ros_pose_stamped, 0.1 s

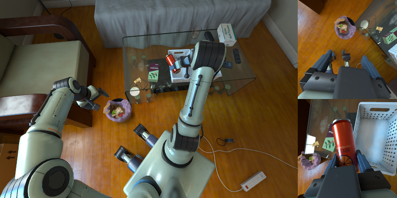R 209 -596 611, 46 -13 -88, -46 -88 -11, 56. L 379 -64 732, 2 -19 -98, -24 -95 18, 94. Camera 18 -45 1339, 23 -30 -93, -79 -62 0
right_pose: {position: {x: 0.2094, y: -0.5958, z: 0.6111}, orientation: {x: 0.937, y: -0.245, z: 0.249, w: 0.005}}
right_gripper: {position: 0.0562}
left_pose: {position: {x: 0.3787, y: -0.0636, z: 0.7318}, orientation: {x: 0.988, y: -0.122, z: 0.021, w: 0.092}}
left_gripper: {position: 0.0940}

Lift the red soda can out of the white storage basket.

right_pose: {position: {x: 0.2269, y: -0.5557, z: 0.6297}, orientation: {x: 0.948, y: -0.148, z: 0.281, w: -0.022}}
right_gripper: {position: 0.0540}
left_pose: {position: {x: 0.3905, y: -0.0719, z: 0.7364}, orientation: {x: 0.966, y: -0.203, z: 0.035, w: 0.158}}
